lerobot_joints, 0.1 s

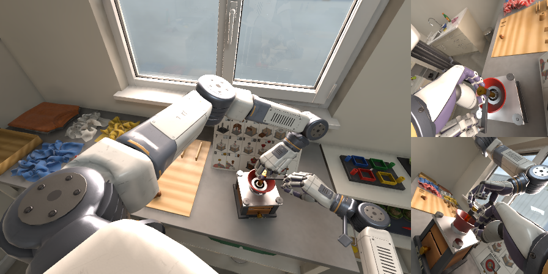R joints 32 7 -28 64 102 -69 -87, 551 66 183, 0 72 -70, 0 70 72, 2, tips 15 38 124, 21 55 126, 4 55 126, -12 56 122, -27 58 109. L joints 87 16 -110 63 113 -105 -155, 532 150 216, -1 0 -100, 94 -35 -1, 17, tips 14 -30 124, 24 -62 125, 6 -63 125, -10 -43 56, -22 -42 51. Torso joints 887. Base. Camera 111 56 753, 53 49 -69, 68 -74 0
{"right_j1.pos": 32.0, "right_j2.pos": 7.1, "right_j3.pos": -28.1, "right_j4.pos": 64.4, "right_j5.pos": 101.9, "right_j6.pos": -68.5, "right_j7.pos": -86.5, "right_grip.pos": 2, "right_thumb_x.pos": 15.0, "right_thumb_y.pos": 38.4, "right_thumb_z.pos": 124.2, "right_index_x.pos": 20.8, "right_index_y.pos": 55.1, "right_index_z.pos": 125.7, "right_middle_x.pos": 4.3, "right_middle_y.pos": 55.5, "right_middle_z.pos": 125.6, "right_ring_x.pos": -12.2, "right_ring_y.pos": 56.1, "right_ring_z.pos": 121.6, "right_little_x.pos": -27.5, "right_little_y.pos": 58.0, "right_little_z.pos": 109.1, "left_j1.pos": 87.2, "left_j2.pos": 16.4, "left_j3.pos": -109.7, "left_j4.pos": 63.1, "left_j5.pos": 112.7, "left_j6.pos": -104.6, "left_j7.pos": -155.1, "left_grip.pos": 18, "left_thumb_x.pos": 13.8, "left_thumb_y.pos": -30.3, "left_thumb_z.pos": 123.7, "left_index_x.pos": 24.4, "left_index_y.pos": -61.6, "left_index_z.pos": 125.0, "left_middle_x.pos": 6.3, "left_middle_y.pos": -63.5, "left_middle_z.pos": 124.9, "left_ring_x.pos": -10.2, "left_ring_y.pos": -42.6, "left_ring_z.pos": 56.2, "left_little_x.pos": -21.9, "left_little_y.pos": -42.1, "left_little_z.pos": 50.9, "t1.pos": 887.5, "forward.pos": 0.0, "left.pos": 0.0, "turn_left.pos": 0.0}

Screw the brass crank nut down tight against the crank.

{"right_j1.pos": 32.0, "right_j2.pos": 7.1, "right_j3.pos": -28.1, "right_j4.pos": 64.4, "right_j5.pos": 101.8, "right_j6.pos": -68.5, "right_j7.pos": -86.5, "right_grip.pos": 2, "right_thumb_x.pos": 15.1, "right_thumb_y.pos": 38.1, "right_thumb_z.pos": 124.3, "right_index_x.pos": 20.7, "right_index_y.pos": 55.1, "right_index_z.pos": 125.7, "right_middle_x.pos": 4.4, "right_middle_y.pos": 55.6, "right_middle_z.pos": 125.7, "right_ring_x.pos": -12.2, "right_ring_y.pos": 56.9, "right_ring_z.pos": 121.7, "right_little_x.pos": -27.1, "right_little_y.pos": 58.4, "right_little_z.pos": 109.1, "left_j1.pos": 87.1, "left_j2.pos": 17.1, "left_j3.pos": -109.1, "left_j4.pos": 63.2, "left_j5.pos": 113.5, "left_j6.pos": -104.0, "left_j7.pos": -153.3, "left_grip.pos": 5, "left_thumb_x.pos": 13.8, "left_thumb_y.pos": -30.7, "left_thumb_z.pos": 123.8, "left_index_x.pos": 23.8, "left_index_y.pos": -62.7, "left_index_z.pos": 125.1, "left_middle_x.pos": 6.3, "left_middle_y.pos": -64.0, "left_middle_z.pos": 125.0, "left_ring_x.pos": -10.5, "left_ring_y.pos": -42.5, "left_ring_z.pos": 56.0, "left_little_x.pos": -21.4, "left_little_y.pos": -42.0, "left_little_z.pos": 51.0, "t1.pos": 887.5, "forward.pos": 0.0, "left.pos": -0.1, "turn_left.pos": 0.0}
